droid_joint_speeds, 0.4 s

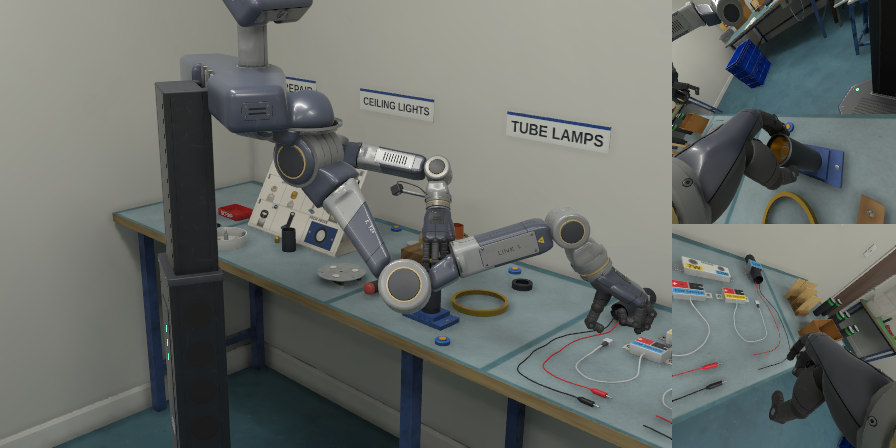R joints 54 50 -38 67 26 -70 6, 585 -499 193, 0 1 -100, 92 -40 0, 34, tips 15 13 111, 15 81 112, 7 43 74, -10 40 66, -21 39 59. L joints 29 64 -87 69 102 -75 -83, 467 53 137, 2 -1 -100, 43 90 0, 46, tips 14 -17 124, 24 -78 126, 6 -78 125, -10 -42 56, -22 -41 52. Torso joints 682. Base. Camera -346 -1639 858, 30 90 -31, 95 -32 0

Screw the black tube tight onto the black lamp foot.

[-0.01, 0.00, 0.00, -0.01, 0.00, 0.00, 0.00, 0.64, 0.000, 0.000, 0.000, 0.000, 0.000, 0.000, 0.000, 0.000, 0.000, 0.000, 0.000, 0.000, 0.000, 0.000, 0.000, 0.57, -0.22, -0.27, 0.88, -1.14, 0.87, 2.20, 0.52, 0.000, 0.000, 0.000, 0.000, 0.000, 0.000, 0.000, 0.000, 0.000, 0.000, 0.000, 0.000, 0.000, 0.000, 0.000, 0.000, 0.000, 0.000, 0.000]
